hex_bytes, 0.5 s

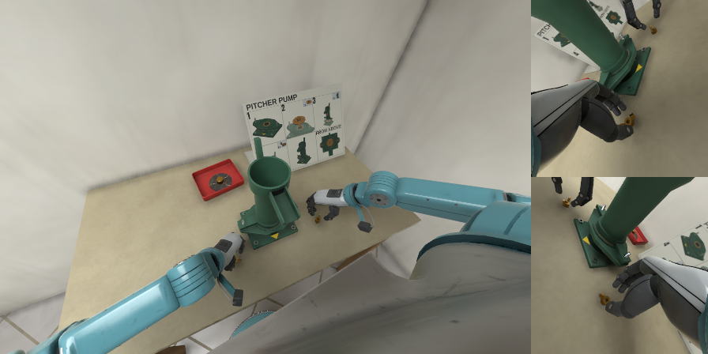R 181 564 311, 0 100 0, -85 0 53, 30, tips 15 25 125, 24 69 125, 6 69 125. L -89 578 178, 0 100 0, -28 0 -96, 30, tips 15 -24 124, 24 -69 125, 7 -69 126. Base. Head -28 50. Camera 611, 0 77 64, 100 0 0

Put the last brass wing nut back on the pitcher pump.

7FB8069657ED80E77ECD27FE84D7FF8007CC8008007BE7FF7F68028C0800800800CCF7FC7B58058008367FF7FC851807800800800800800
